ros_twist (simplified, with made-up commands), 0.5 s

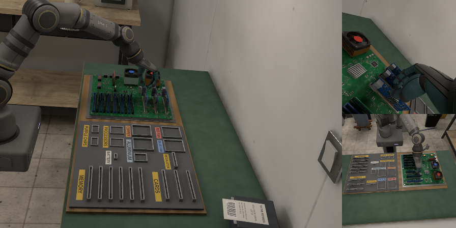R 552 255 105, 0 0 -100, 100 0 0, 12, tips 13 27 104, 20 51 105, 5 52 105. Base. Camera 381 -1149 798, 17 85 -49, 98 -12 13

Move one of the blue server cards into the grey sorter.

twist: {linear: {x: 0.000, y: 0.001, z: -0.048}, angular: {x: 0.00, y: 0.00, z: 0.00}}
gripper: {position: 0.011}
thumb: {thumb_x: 0.000, thumb_y: 0.000, thumb_z: 0.000}
index: {index_x: 0.000, index_y: 0.000, index_z: 0.000}
middle: {middle_x: 0.000, middle_y: 0.000, middle_z: 0.000}
cmd_vel: {linear: {x: 0.000, y: 0.000}, angular: {z: 0.000}}
